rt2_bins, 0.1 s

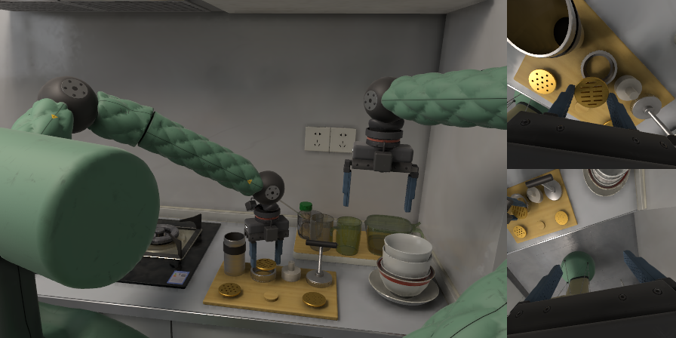R 616 -355 330, 0 0 -100, 0 -100 0, 110. L 771 -97 80, -1 0 -100, 51 -86 0, 59. Camera -200 -283 618, 94 22 -27, 23 -97 2

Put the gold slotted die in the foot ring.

0 128 128 128 128 128 128 0 135 131 125 128 127 149 142
